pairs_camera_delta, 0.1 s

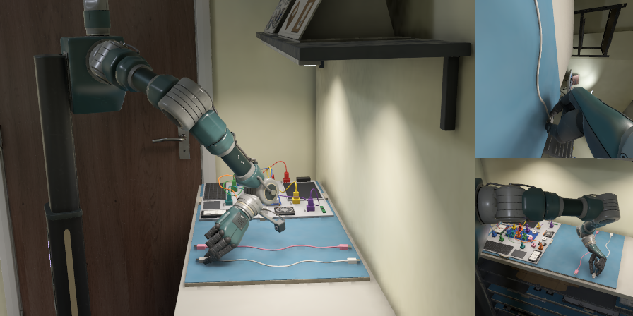R -72 248 1447, -73 66 18, -3 23 -97, 4, tips 15 33 124, 16 60 125, 6 44 68, -10 41 60, -21 40 54. Camera 593, -3 -97 -23

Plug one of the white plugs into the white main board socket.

position x=+1 y=-2 z=+1 rotation rx=+0.1 ry=+0.0 rz=+0.0 grip=-4 thumb thumb_x=+1 thumb_y=+5 thumb_z=-2 index index_x=+1 index_y=-6 index_z=-2 middle middle_x=+0 middle_y=+0 middle_z=-1 ring ring_x=+0 ring_y=+0 ring_z=+0 little little_x=+0 little_y=+1 little_z=-1
